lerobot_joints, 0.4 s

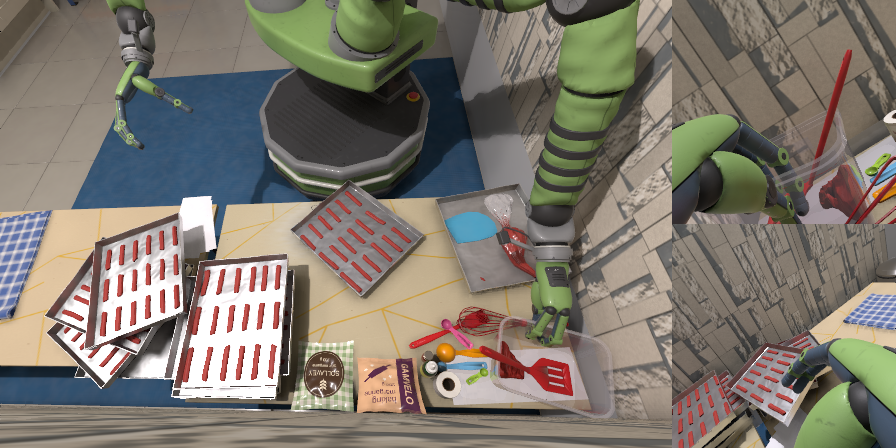R joints -8 41 -3 128 -37 -38 61, 569 14 588, 0 81 -59, 100 -4 -6, 118, tips 15 -28 141, 23 110 144, 6 110 144. L joints 82 51 1 94 -44 -54 9, 308 885 390, 38 35 -86, -63 -59 -51, 0, tips 14 -32 146, 27 -43 143, 6 -48 145. Torso joints 148. Camera 648 750 1117, -28 -41 -87, -72 69 -9
{"right_j1.pos": -7.9, "right_j2.pos": 41.5, "right_j3.pos": -3.2, "right_j4.pos": 127.5, "right_j5.pos": -37.1, "right_j6.pos": -38.4, "right_j7.pos": 61.2, "right_grip.pos": 100, "right_thumb_x.pos": 15.1, "right_thumb_y.pos": -27.7, "right_thumb_z.pos": 140.8, "right_index_x.pos": 23.2, "right_index_y.pos": 110.2, "right_index_z.pos": 143.8, "right_middle_x.pos": 6.2, "right_middle_y.pos": 110.4, "right_middle_z.pos": 143.8, "left_j1.pos": 82.4, "left_j2.pos": 51.0, "left_j3.pos": 1.0, "left_j4.pos": 93.7, "left_j5.pos": -44.3, "left_j6.pos": -54.1, "left_j7.pos": 8.9, "left_grip.pos": 0, "left_thumb_x.pos": 13.8, "left_thumb_y.pos": -31.9, "left_thumb_z.pos": 146.4, "left_index_x.pos": 27.4, "left_index_y.pos": -42.7, "left_index_z.pos": 142.6, "left_middle_x.pos": 6.5, "left_middle_y.pos": -48.2, "left_middle_z.pos": 144.8, "t1.pos": 147.9}

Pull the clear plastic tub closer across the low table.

{"right_j1.pos": -7.9, "right_j2.pos": 41.5, "right_j3.pos": -3.2, "right_j4.pos": 127.5, "right_j5.pos": -37.1, "right_j6.pos": -38.4, "right_j7.pos": 61.2, "right_grip.pos": 100, "right_thumb_x.pos": 15.1, "right_thumb_y.pos": -27.7, "right_thumb_z.pos": 140.8, "right_index_x.pos": 23.2, "right_index_y.pos": 110.1, "right_index_z.pos": 143.8, "right_middle_x.pos": 6.2, "right_middle_y.pos": 110.4, "right_middle_z.pos": 143.8, "left_j1.pos": 82.3, "left_j2.pos": 49.2, "left_j3.pos": 1.0, "left_j4.pos": 95.2, "left_j5.pos": -44.4, "left_j6.pos": -53.9, "left_j7.pos": 9.2, "left_grip.pos": 0, "left_thumb_x.pos": 19.8, "left_thumb_y.pos": -67.0, "left_thumb_z.pos": 140.4, "left_index_x.pos": 18.5, "left_index_y.pos": -27.9, "left_index_z.pos": 134.3, "left_middle_x.pos": 5.4, "left_middle_y.pos": -32.2, "left_middle_z.pos": 135.8, "t1.pos": 147.9}
